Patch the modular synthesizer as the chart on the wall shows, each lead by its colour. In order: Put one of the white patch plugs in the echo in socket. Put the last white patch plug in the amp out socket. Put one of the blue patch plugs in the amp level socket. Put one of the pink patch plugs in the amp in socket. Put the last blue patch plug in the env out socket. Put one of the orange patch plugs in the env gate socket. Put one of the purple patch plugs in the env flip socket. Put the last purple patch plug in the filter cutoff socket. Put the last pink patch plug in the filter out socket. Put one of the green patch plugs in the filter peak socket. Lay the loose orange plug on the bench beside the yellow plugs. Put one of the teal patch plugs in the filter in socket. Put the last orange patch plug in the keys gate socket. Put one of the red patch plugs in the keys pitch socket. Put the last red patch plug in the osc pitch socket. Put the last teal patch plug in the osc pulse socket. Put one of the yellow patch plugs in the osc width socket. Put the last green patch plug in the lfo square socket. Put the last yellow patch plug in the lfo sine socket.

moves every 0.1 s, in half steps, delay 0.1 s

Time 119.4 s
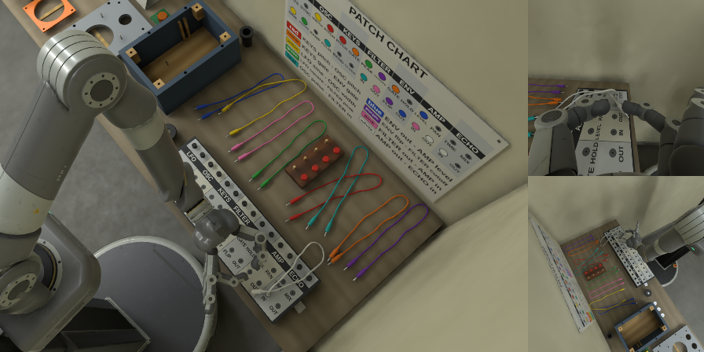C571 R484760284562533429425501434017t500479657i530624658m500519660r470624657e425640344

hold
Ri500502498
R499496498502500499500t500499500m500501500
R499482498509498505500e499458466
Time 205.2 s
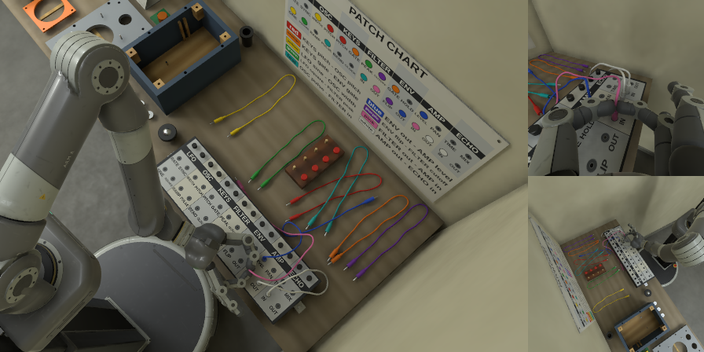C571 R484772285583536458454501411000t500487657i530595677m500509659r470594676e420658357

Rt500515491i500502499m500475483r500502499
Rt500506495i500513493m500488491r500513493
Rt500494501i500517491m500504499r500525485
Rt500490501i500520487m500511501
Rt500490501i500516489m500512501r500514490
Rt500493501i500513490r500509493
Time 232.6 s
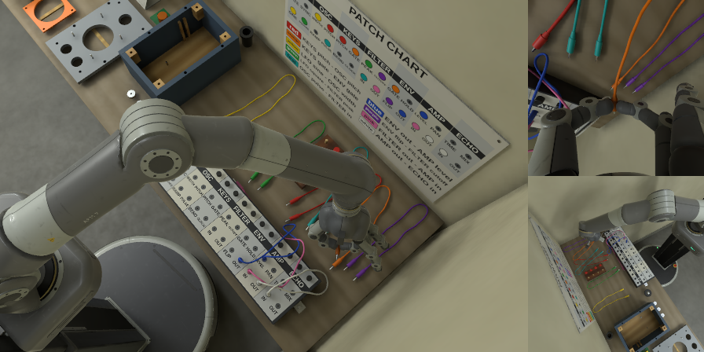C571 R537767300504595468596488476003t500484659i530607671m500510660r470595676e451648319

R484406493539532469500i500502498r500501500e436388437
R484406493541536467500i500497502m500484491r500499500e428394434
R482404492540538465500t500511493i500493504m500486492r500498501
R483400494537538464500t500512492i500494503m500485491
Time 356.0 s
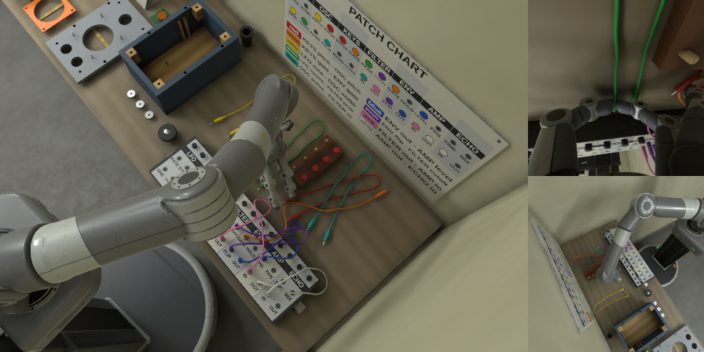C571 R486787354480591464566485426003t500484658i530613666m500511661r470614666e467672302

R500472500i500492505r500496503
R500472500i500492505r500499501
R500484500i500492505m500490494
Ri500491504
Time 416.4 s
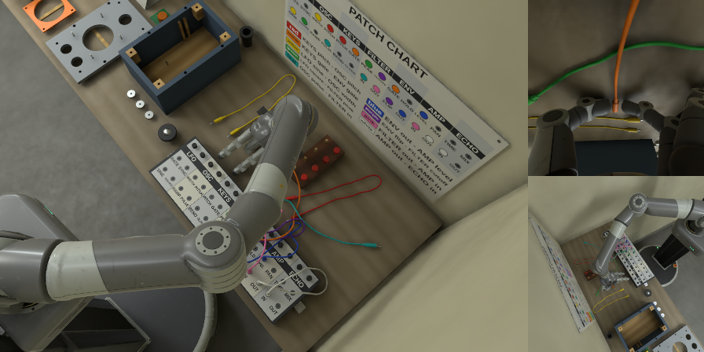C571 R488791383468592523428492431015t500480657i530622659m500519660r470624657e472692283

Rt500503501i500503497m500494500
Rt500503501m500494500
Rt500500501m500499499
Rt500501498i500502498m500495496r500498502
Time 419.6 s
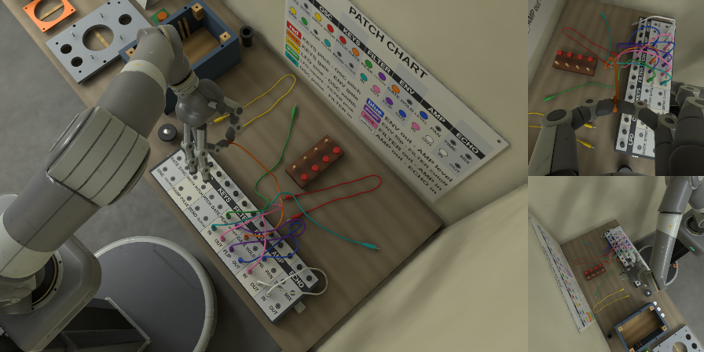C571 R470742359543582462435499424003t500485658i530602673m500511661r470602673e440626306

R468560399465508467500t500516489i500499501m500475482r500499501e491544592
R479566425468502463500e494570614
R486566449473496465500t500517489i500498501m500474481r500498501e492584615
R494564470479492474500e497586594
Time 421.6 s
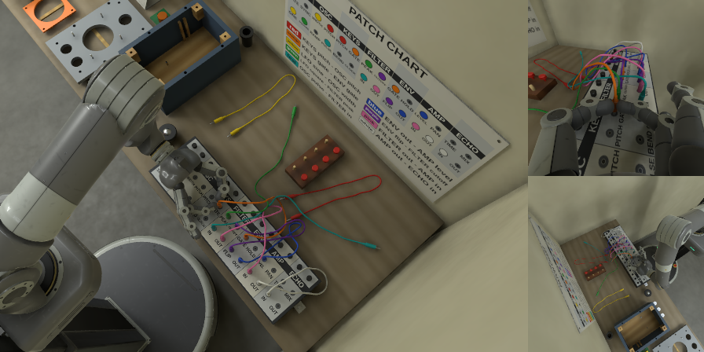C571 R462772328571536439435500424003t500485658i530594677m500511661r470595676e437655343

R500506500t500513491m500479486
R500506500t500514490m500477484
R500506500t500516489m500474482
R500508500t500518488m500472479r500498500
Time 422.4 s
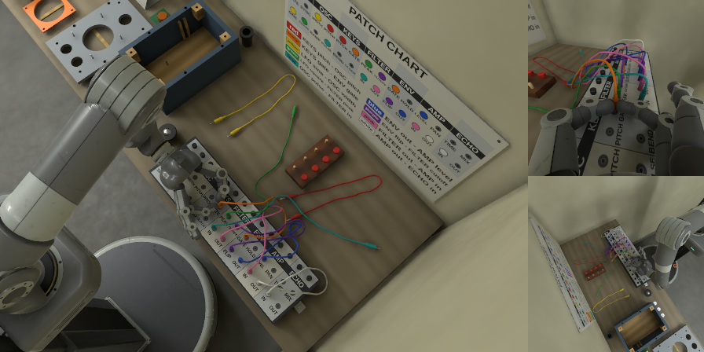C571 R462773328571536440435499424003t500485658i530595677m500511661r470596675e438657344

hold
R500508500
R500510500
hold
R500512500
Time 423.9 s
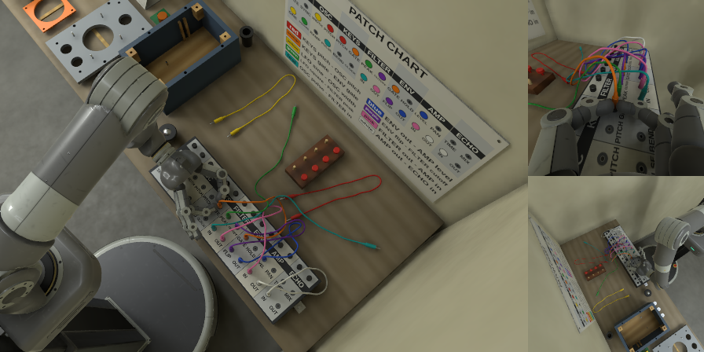C571 R462775329570538440436497423003t500485659i530595677m500511661r470598674e438657343

hold
Rt500516489m500474482r500497502
Rt500507496m500488494r500499501
Rt500499500m500501500r500499500
Rt500498500m500502500r500499500
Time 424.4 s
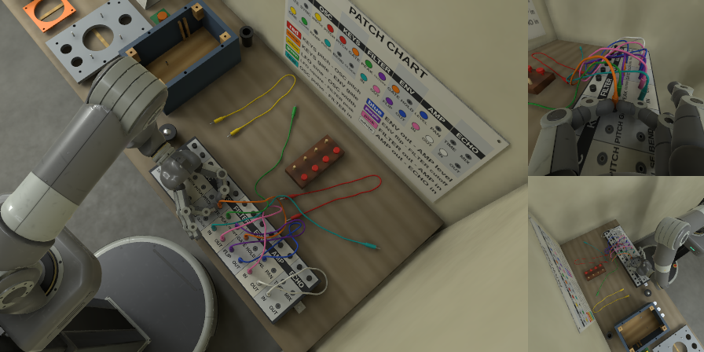C571 R462775329571537440436497423003t500484659i530595677m500510661r470599674e438657343

Rt500497500m500504500
Rt500495500m500505500
Rt500497500i500512493m500506500r500510495
Rt500499499i500517491m500503499r500517491
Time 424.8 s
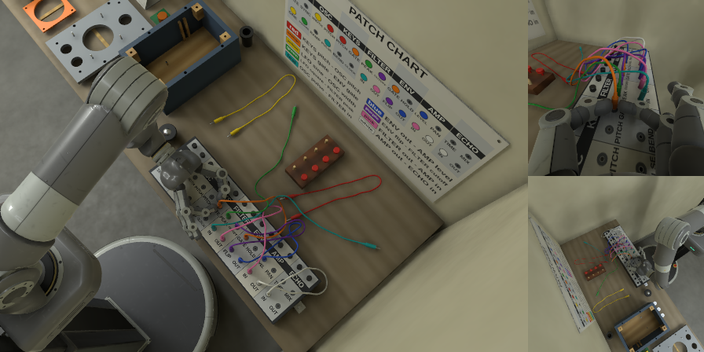C571 R462775328571537440436497423009t500482659i530595677m500514661r470599674e438657343

Ri500519488r500518489
Ri500516489r500515489
Rt500501500i500513490r500510492
R502498499502502499500i500509493
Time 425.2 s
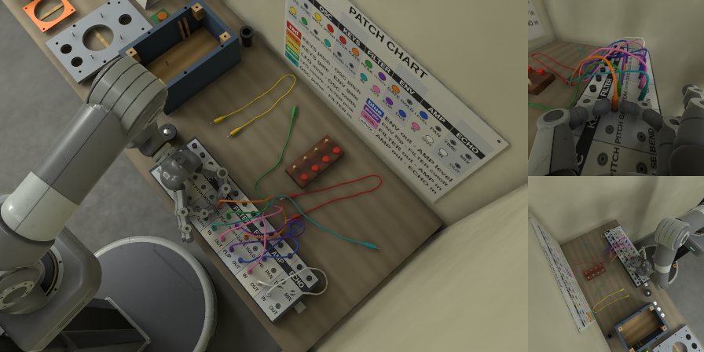C571 R462775328571537440436498423013t500481658i530615665m500517660r470618662e438657344

R505494496506502500500
R506488493509502501500i500502498
R506482493508502503500r500501499
R505482496507500506500
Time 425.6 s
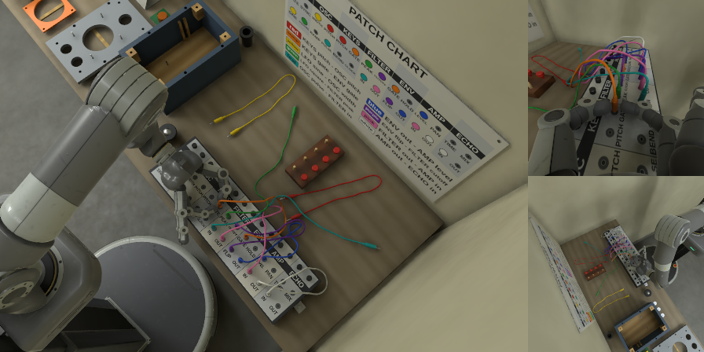C571 R463774328570539440435501424012t500481658i530624658m500517660r470624658e439655341

R505486496504500505500
R503492497
hold
hold
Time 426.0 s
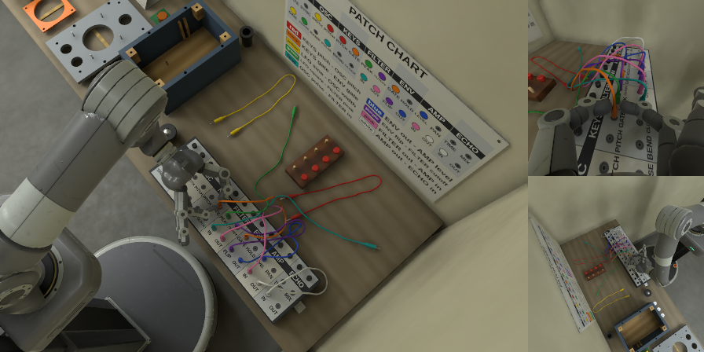C571 R464771327568544442435501424012t500481658i530624657m500517660r470624657e440650337

hold
Rt500503500m500497500
Rt500505500m500495500
Rt500505500m500495500
Rt500504500m500495500
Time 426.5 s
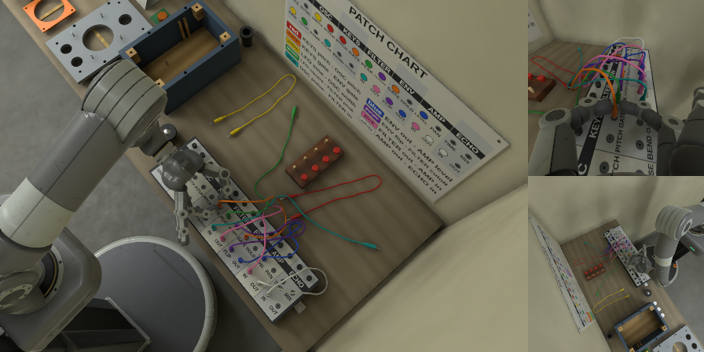C571 R464771327568543441435501424008t500483658i530624657m500514660r470624657e440650337

Rt500501499m500497498
Rt500508495i500496504m500486492r500496504
Rt500515490i500493506m500476483r500493506
Rt500518488i500493506m500472480r500493506
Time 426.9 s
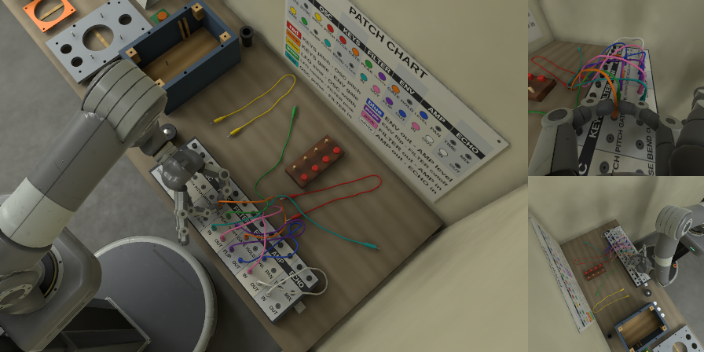C571 R463771327568543441435501424002t500486658i530624658m500511660r470624658e440650337

Ri500492506r500492506
R500502500i500492506r500492506
R500506500i500492506r500492506
R500512500i500492505r500492505e510510498
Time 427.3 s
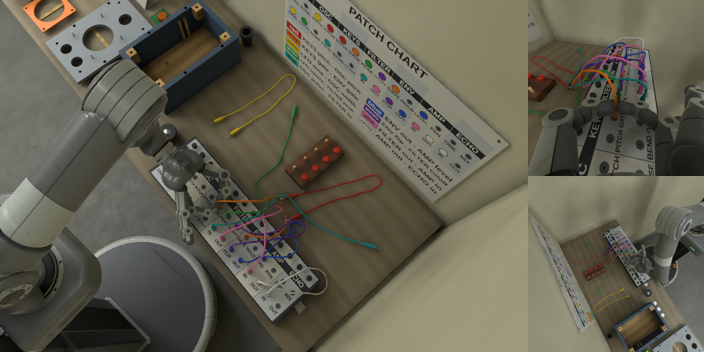C571 R464771327569543441435501424000t500487657i530614666m500510659r470614666e440650337

R500514500i500492505r500492505
R499516498
R499520498t500516490i500493504r500493504
R501522497
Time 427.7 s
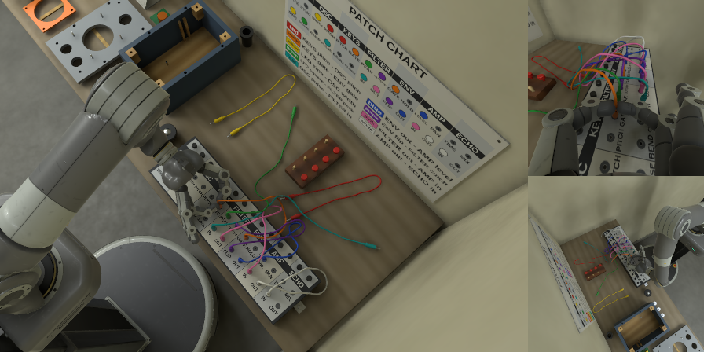C571 R464772327569543442435502424000t500487656i530605672m500510659r470605672e441651337

R499516498501500502500
R499518498
Ri500498501m500473482r500497501
R499512498
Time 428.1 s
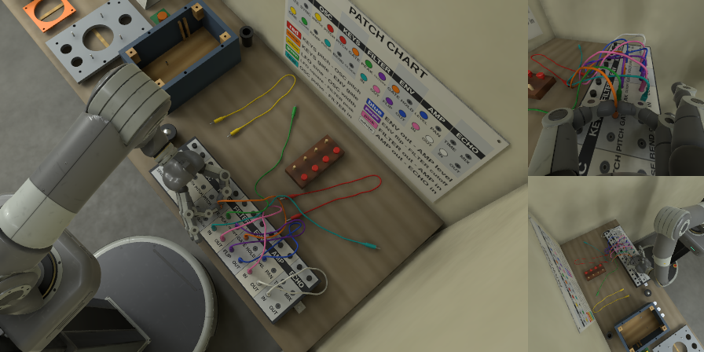C571 R464773327569544442435502424000t500487656i530600674m500510658r470601674e441652337

R499504498
R499502498i500499500r500495502
hold
Ri500498500
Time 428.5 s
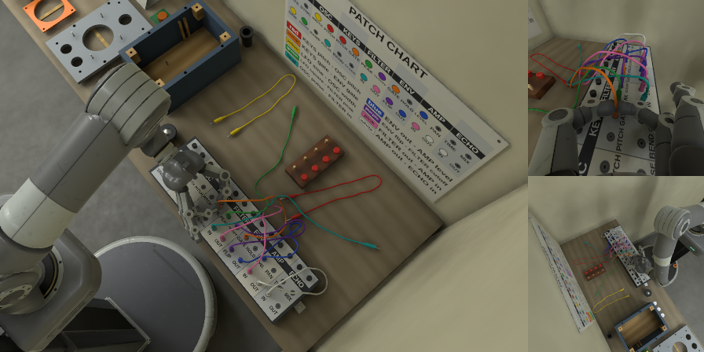C571 R464773327568545442435501424000t500487656i530598675m500510659r470598675e441651336

Ri500497501
R500500500500500500500
hold
hold
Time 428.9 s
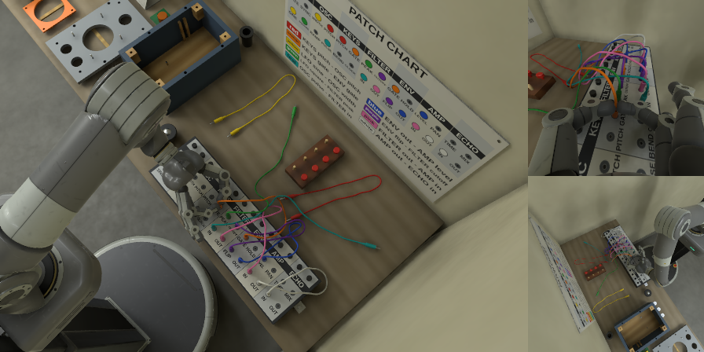C571 R464772327568545442435501424000t500487657i530595676m500510659r470597675e441651337

hold
Rm500473481
Rt500513491i500503499m500477484r500501500
Rt500503497i500515492m500491493r500509495
Rt500492501i500521488m500507500r500516491
Rt500489501m500512501r500523485
Rt500489502i500515488m500513502r500518487
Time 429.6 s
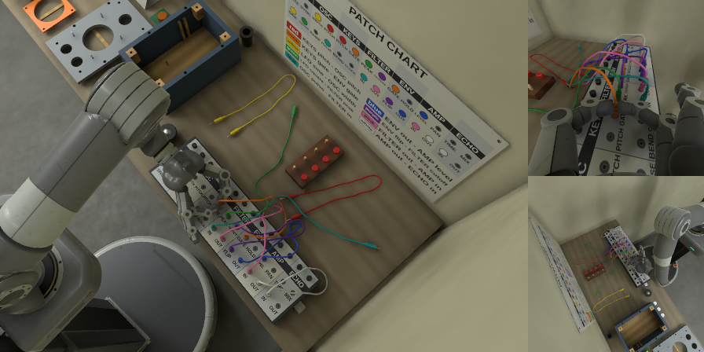C571 R464772327568544442435501424003t500485657i530608669m500511659r470605671e441651337

Rt500493501i500511491m500508501r500511491
Rt500497500m500502500
Ri500503497
R493494505
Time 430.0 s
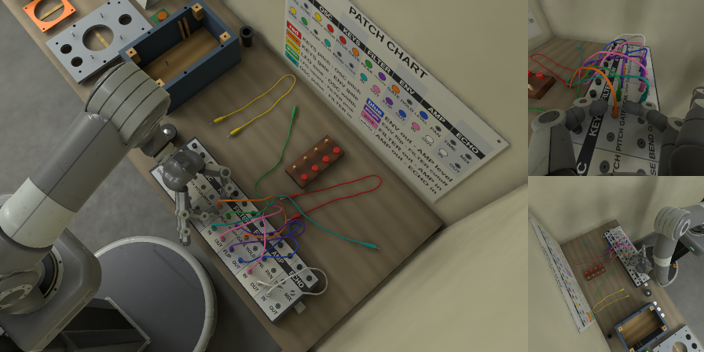C571 R464772327568544442435501424024t500475658i530625657m500523660r470624658e441651337

R482486514499500498500t500501500
R473470524
R473450530e472462500
R494430533501500502500e480444476
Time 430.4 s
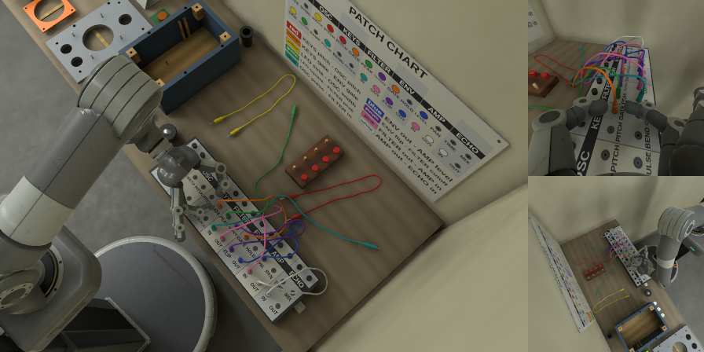C571 R461770329569544442435501424024t500475657i530624657m500522660r470624657e437648339

R526414537502500506500e487428451
R554422543506498515500e498428430
R574448544510492526500
R584466544513488533500
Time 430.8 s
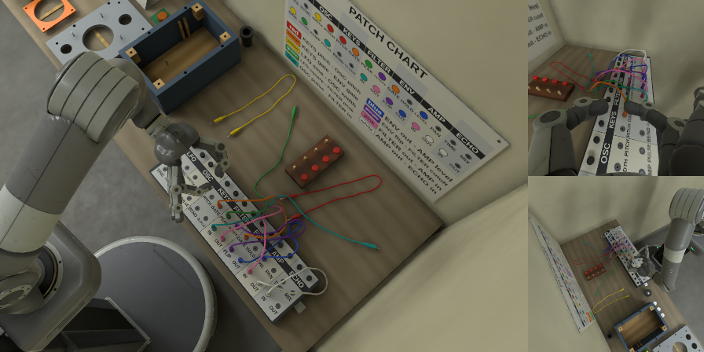C571 R464752339566549444436500424023t500476657i530624657m500522660r470624657e434634329

R594470546515488537500e544480399
R602472550518486540500e550498398
R611480546519484542500e556518402
R624496535520484546500e567546409
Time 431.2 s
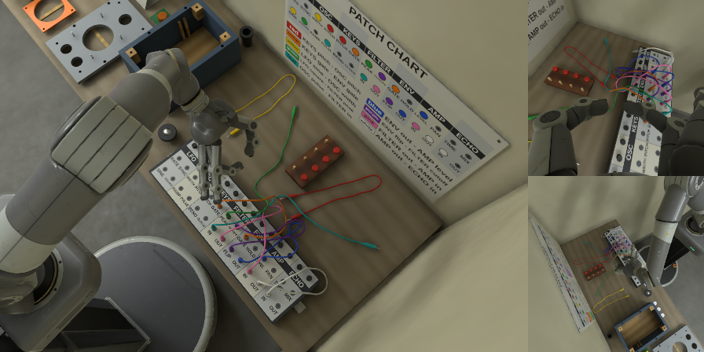C571 R484745350553572456444491418023t500476657i530624657m500522660r470624657e443629307

R624520513522484549500e575570408
R611550482524482549500e575590403
R597572457524482549500e569606403
R586582446524484549500e561620415
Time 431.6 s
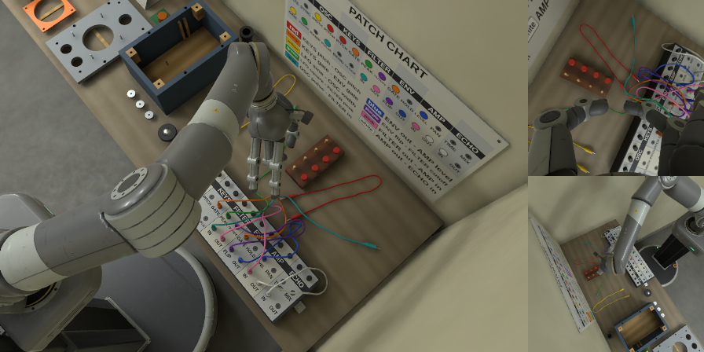C571 R509749353527592472459485410023t500476657i530624657m500522660r470624657e458644288

R574582447522486545500
R561572454517488538500
R552562462515488533500
R546554469514490529500
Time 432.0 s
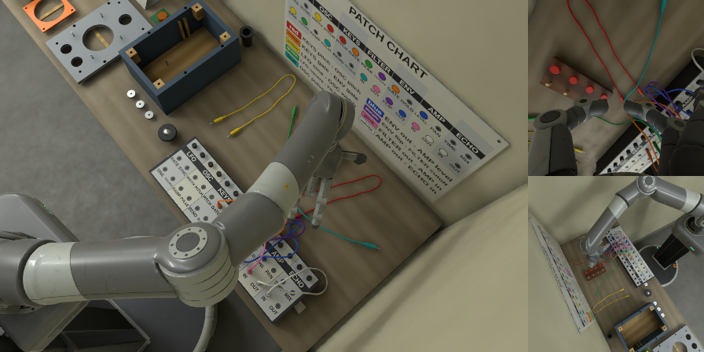C571 R525766342495599488474487404023t500476657i530624657m500522660r470624657e469669277

R538546472511492523500
R534538478510494520500e504582533
R525530481506494515500e502574538
R511518489
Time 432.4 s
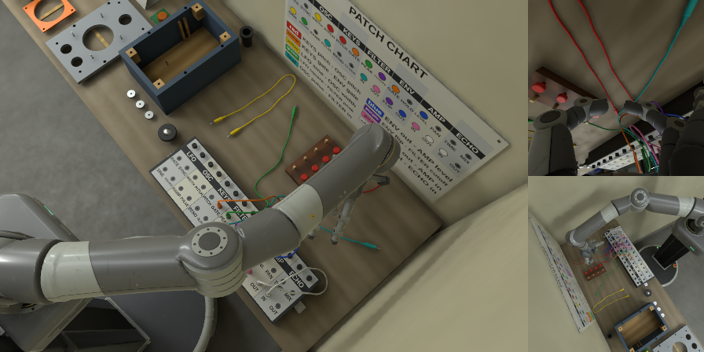C571 R534776336476597497483492402023t500476657i530624657m500522660r470624657e472688282

R504504499500500500500
hold
hold
R499516498499498498500
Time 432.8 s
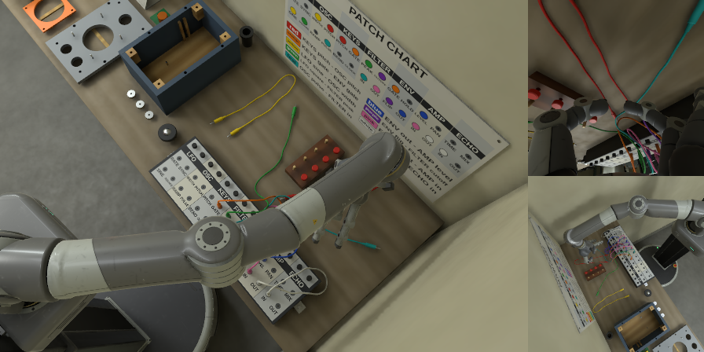C571 R535778335473596498484493401023t500476657i530624657m500522660r470624657e472693285

R498534494499494498500e499530492
R495542493500494500500e500540496
R498544494500494500500
R499536498
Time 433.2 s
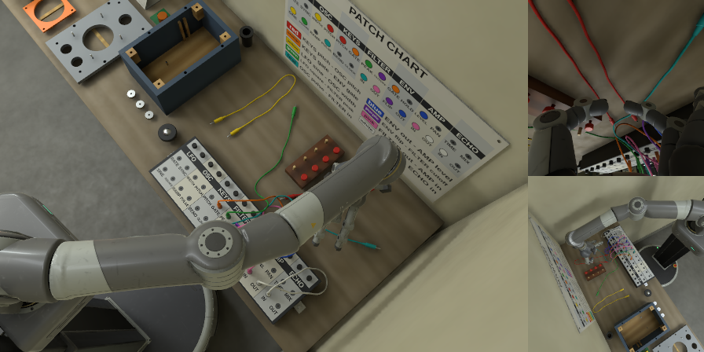C571 R535784334473596496487493401023t500476657i530624657m500522660r470624657e471698285

R500524500
R500516500
R500510500
R498506501
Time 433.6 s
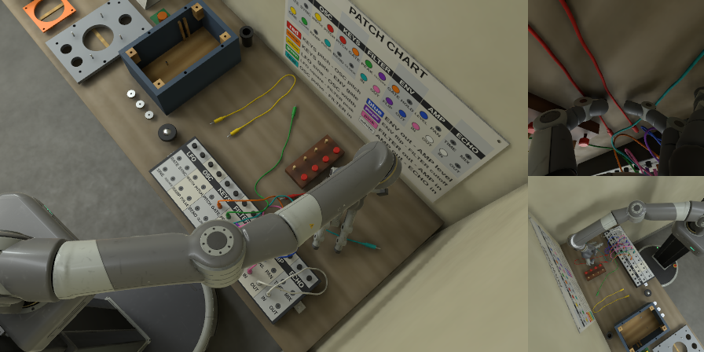C571 R535790334473596496489493401023t500476657i530624657m500522660r470624657e471702286

Rt500499501
R499504498
hold
Rt500503501m500496500
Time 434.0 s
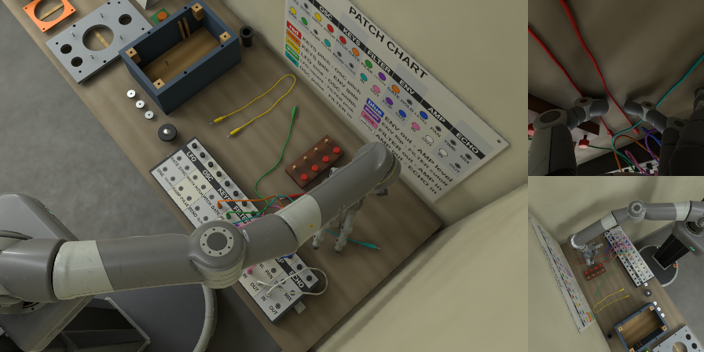C571 R535791334474596496489493401023t500476657i530624657m500522660r470624657e471702285

Rt500504501m500495500
Rm500495500
Rt500503501m500495500
Rt500503501m500495500
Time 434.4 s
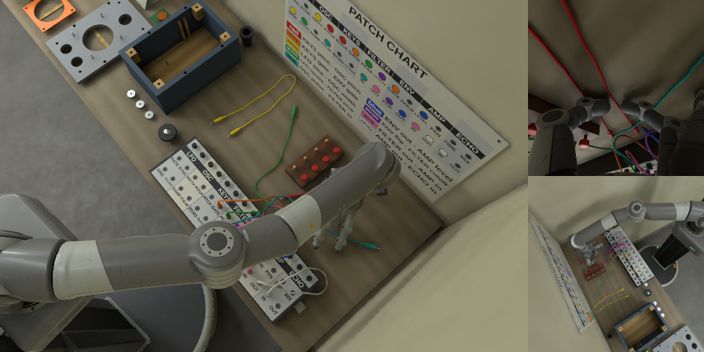C571 R535791334474596496489493401015t500479657i530624657m500517660r470624657e471702285

Rt500503500m500495500
Rt500504500m500495500
Rt500504500m500495500
Rm500495500
